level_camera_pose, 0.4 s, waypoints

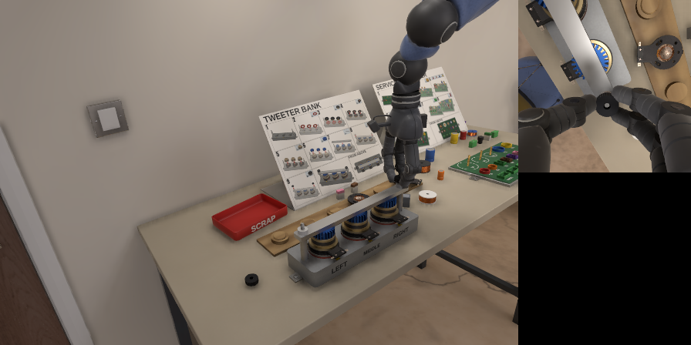R 309 385 765, 0 100 0, -4 0 100, 16, tips 0 -20 175, 15 18 176, -15 19 177. Base. Camera 1382, -4 40 92, 99 11 0
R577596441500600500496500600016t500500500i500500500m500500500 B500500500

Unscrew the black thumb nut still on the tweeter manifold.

R577596441500600500484500599001t500534481i500475490m500473488
